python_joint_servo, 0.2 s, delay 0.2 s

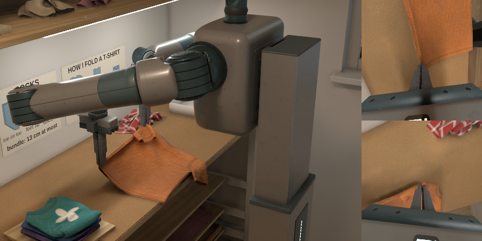R joints 73 46 -88 118 -106 87 100, 521 -218 134, 3 0 -100, -47 -88 -1, 4. L joints 77 28 -98 113 -106 81 -3, 502 80 102, 0 0 -100, -100 0 0, 3. Torso joints 796. Base. Camera -535 1322 892, 47 -80 -37, -87 -50 -1
right.servo_j([1.278, 0.808, -1.527, 2.064, -1.858, 1.511, 1.753])
right.gripper.move(0.004)
left.servo_j([1.350, 0.486, -1.717, 1.980, -1.852, 1.422, -0.044])
left.gripper.move(0.003)
torso.move(0.796)
base.move(0.000, 0.000, 0.000)

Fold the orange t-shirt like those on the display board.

right.servo_j([1.256, 0.754, -1.537, 1.893, -1.919, 1.444, 1.650])
right.gripper.move(0.006)
left.servo_j([1.330, 0.457, -1.716, 1.806, -1.847, 1.379, -0.181])
left.gripper.move(0.005)
